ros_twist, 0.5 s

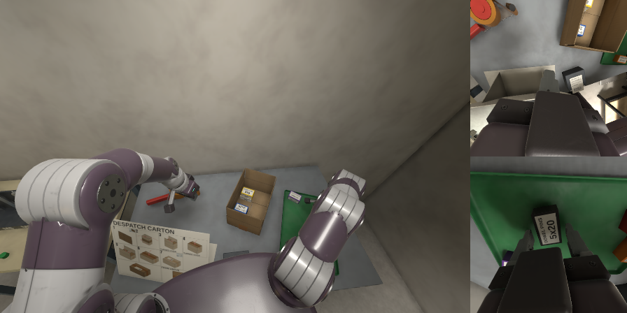R 304 -563 39, -1 1 -100, -95 30 1, 65. L 408 42 347, 11 -22 -97, -61 -79 10, 0. Base. Camera 20 -25 961, 66 -18 -73, -26 -97 0

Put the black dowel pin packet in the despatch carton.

right_twist: {linear: {x: 0.000, y: 0.000, z: -0.020}, angular: {x: 0.00, y: -0.01, z: 0.00}}
right_gripper: {position: 0.058}
left_twist: {linear: {x: 0.000, y: 0.000, z: 0.000}, angular: {x: 0.00, y: 0.00, z: 0.00}}
left_gripper: {position: 0.000}
cmd_vel: {linear: {x: 0.000, y: 0.000}, angular: {z: 0.000}}
